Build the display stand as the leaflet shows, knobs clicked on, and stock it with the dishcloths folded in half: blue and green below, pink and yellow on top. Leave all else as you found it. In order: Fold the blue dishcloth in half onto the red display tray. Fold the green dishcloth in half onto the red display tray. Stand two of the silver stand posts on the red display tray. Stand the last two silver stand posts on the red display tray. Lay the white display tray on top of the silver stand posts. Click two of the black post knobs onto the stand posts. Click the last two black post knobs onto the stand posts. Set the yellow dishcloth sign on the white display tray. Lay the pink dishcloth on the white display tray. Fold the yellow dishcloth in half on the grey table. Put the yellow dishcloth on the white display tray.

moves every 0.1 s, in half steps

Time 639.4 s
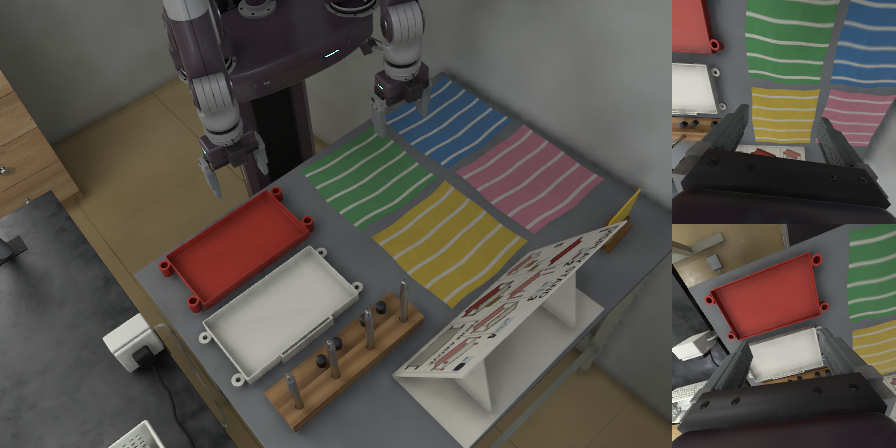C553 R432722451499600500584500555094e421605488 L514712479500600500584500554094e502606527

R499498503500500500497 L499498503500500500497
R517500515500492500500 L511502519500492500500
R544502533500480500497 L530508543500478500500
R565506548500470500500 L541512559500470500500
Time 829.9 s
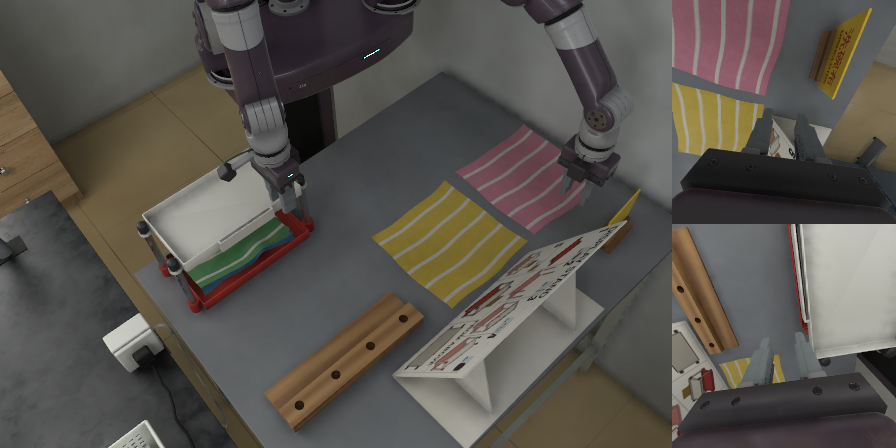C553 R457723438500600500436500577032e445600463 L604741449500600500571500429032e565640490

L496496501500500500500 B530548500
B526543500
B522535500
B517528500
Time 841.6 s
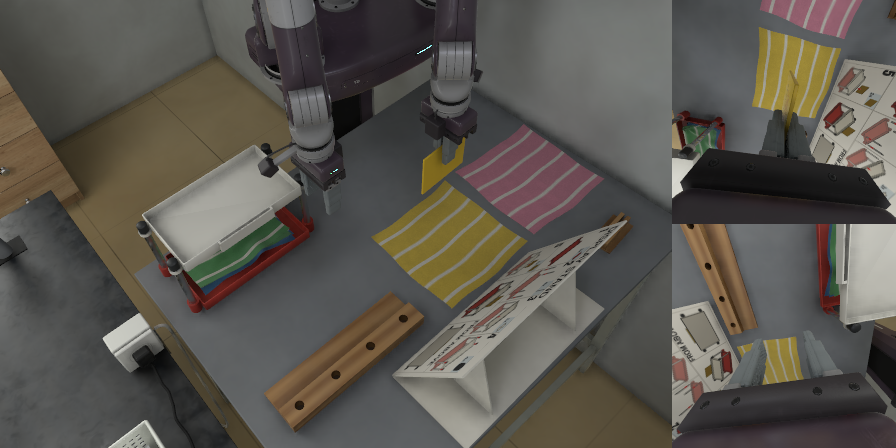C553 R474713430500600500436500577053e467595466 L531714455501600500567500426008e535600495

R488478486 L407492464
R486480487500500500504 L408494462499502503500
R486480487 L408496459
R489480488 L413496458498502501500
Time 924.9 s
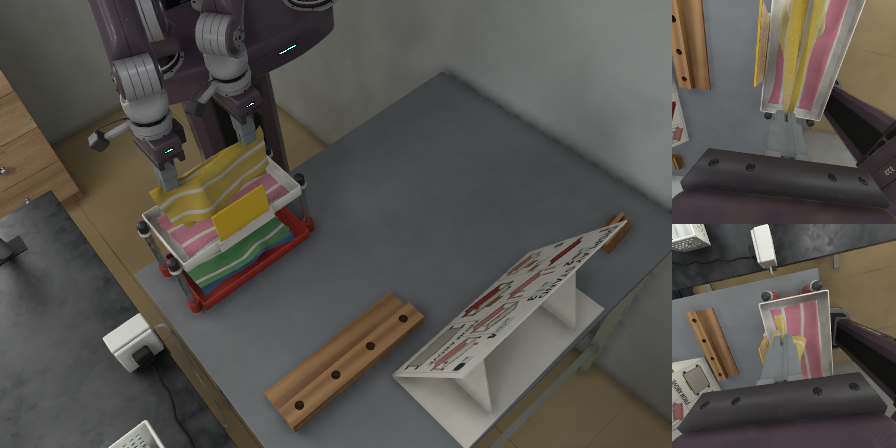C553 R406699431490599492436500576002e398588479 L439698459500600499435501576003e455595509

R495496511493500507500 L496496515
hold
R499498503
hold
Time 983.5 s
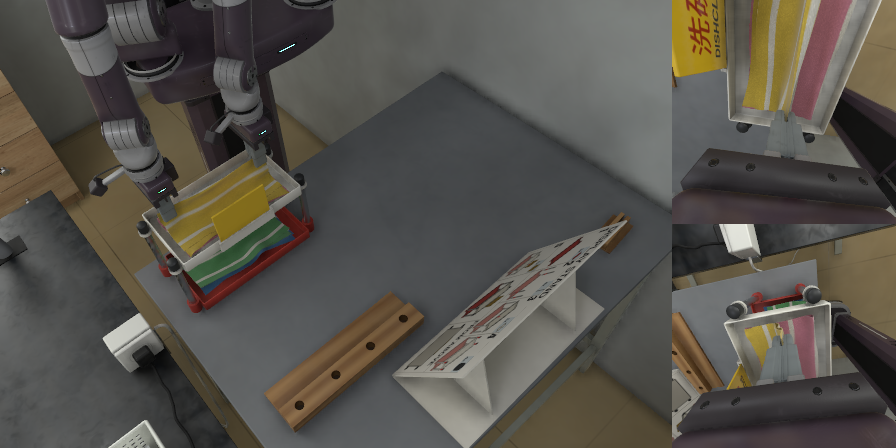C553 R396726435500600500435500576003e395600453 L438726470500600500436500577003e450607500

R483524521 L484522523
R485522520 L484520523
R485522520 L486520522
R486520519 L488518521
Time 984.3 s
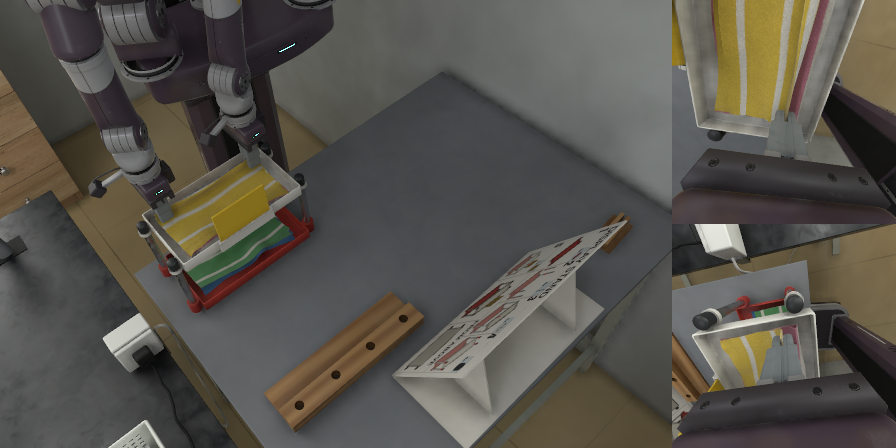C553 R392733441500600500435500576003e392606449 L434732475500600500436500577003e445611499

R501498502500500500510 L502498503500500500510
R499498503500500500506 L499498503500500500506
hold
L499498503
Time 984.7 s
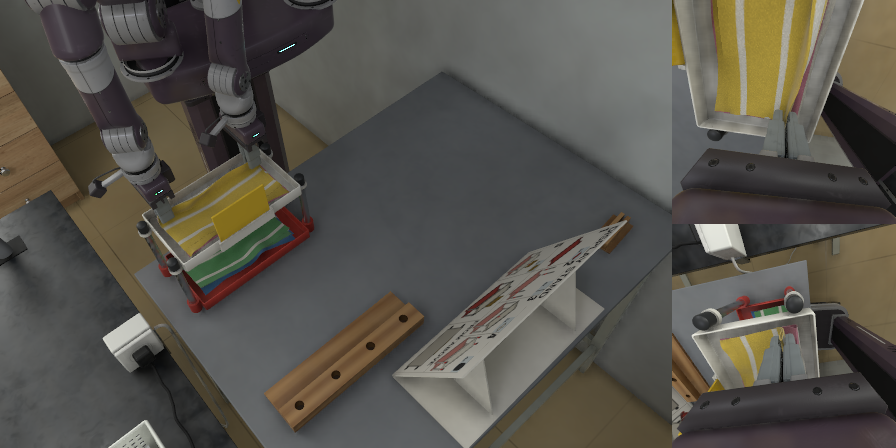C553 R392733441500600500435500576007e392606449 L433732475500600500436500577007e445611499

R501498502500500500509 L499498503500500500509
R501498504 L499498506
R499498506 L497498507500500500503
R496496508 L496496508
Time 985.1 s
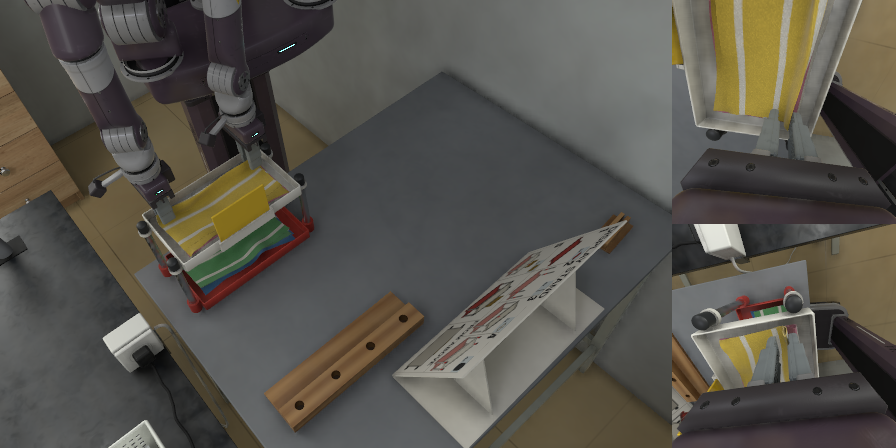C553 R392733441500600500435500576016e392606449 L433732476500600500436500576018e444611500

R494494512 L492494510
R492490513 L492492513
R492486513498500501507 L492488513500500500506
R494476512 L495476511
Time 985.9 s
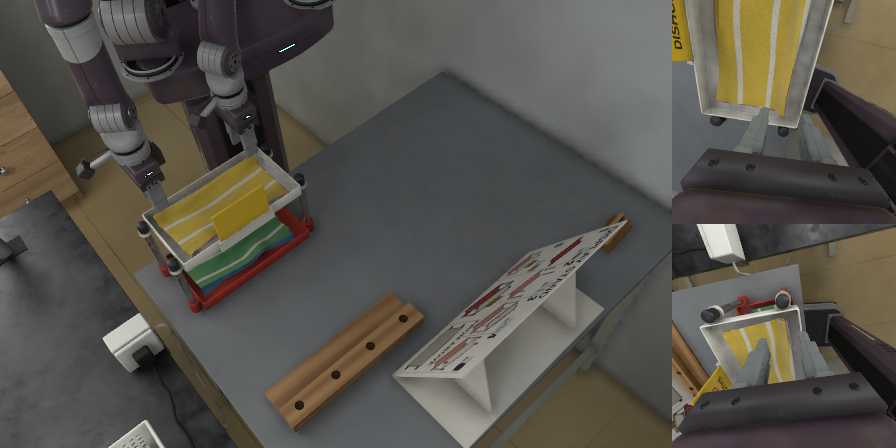C553 R389722444500600500435500576044e390596458 L431722479500600500436500576045e445602506

R498446501500500500517 L502444503500500500516
R499446498 L506444501
R501444494500500500516 L510444500500500500517
R503440491 L512442499
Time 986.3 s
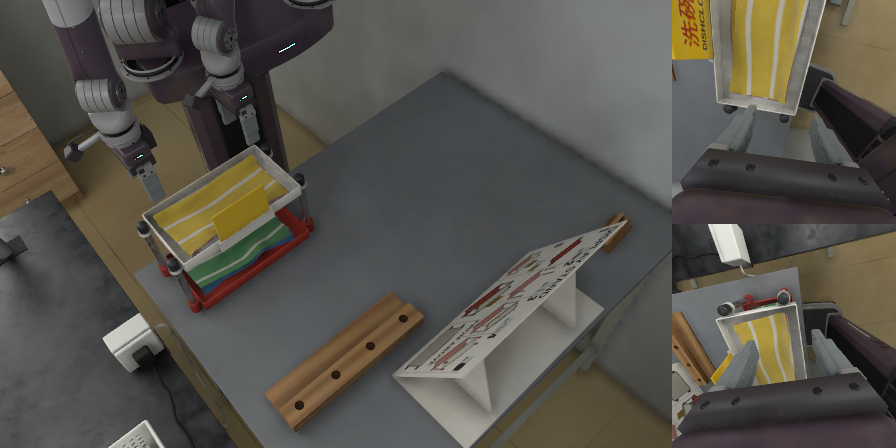C553 R389711443500600499435501576077e390588469 L432710479500600500436500576078e449595513

R504440488502500499517 L513440498500500500516
R504438488 L516438499
R503440486e502472530 L517440496e514486520
R503460491 L512462499502500499500
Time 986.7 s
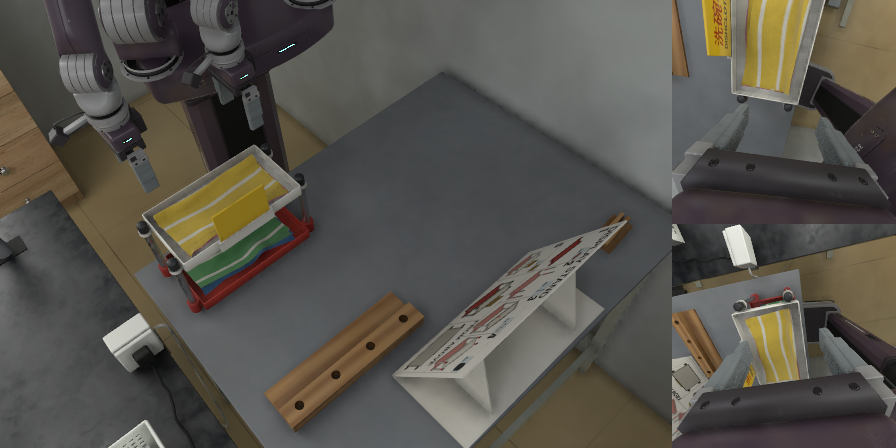C553 R389698440500600500435500576094e390581479 L435697478500600499436500576094e454588520

R502486496 L506486501
hold
hold
hold
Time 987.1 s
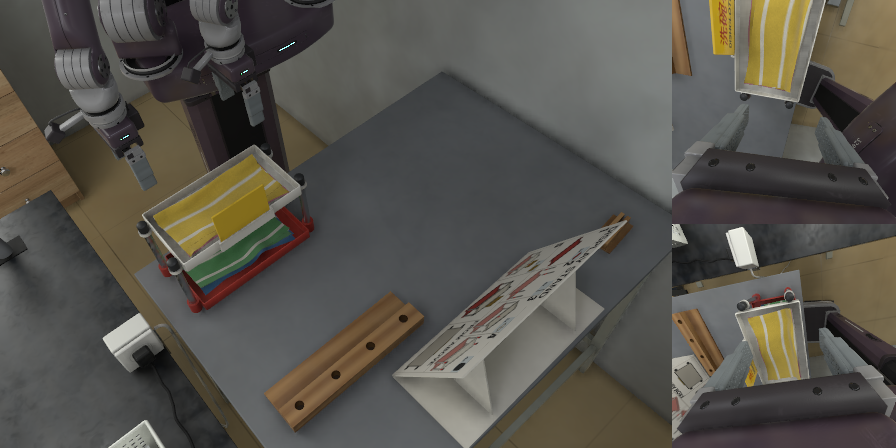C553 R389696439500600500435500576094e390581479 L435695478500600500436500576094e455588521

hold
R502498503
hold
hold
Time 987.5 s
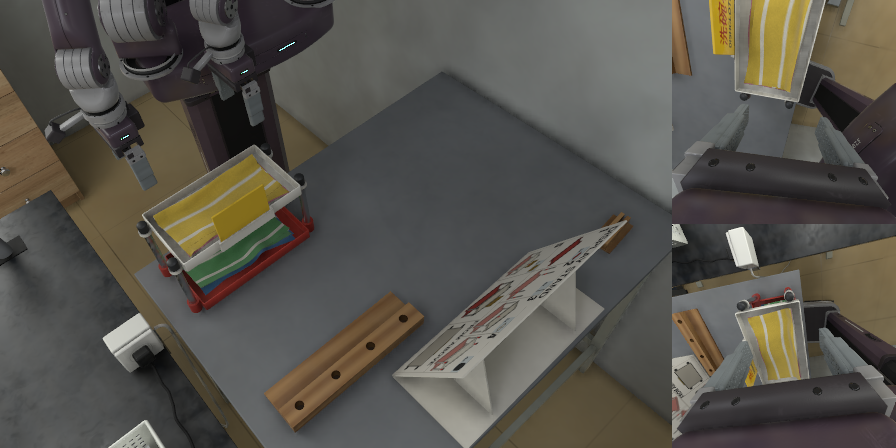C553 R389696439500600500435500576094e390581479 L435695478500600500436500576094e455588521

hold
hold
hold
hold
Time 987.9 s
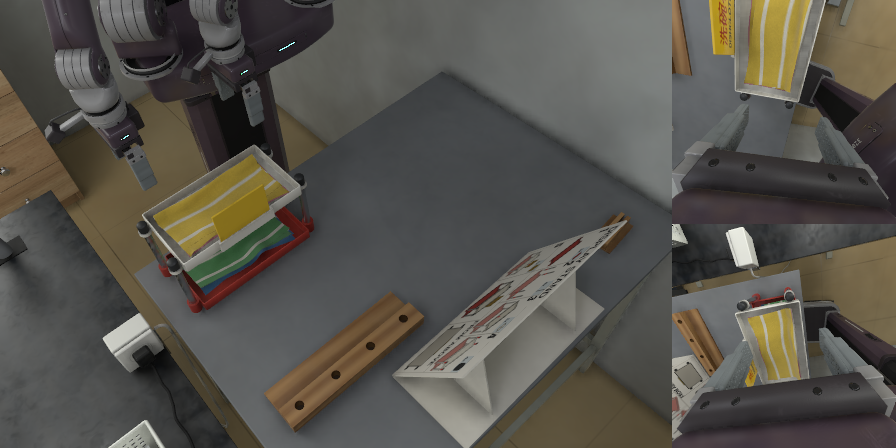C553 R389696439500600500435500576094e390581479 L435695478500600500436500576094e455588521

done
